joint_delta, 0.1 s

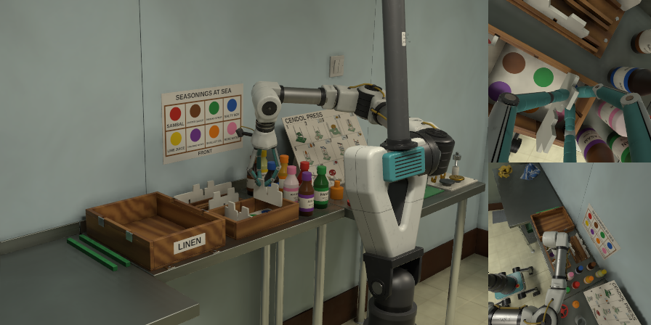R joints 109 29 -90 93 -97 96 -30, 607 -74 938, 25 -15 -96, 2 -99 16, 10, tips 0 -6 199, 11 7 201, -12 7 200. Torso joints 246. Base. Camera -880 1228 1555, 74 -61 -27, -64 -77 1

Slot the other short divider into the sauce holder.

R490501495506491491506490t500513495i497490498m502491498
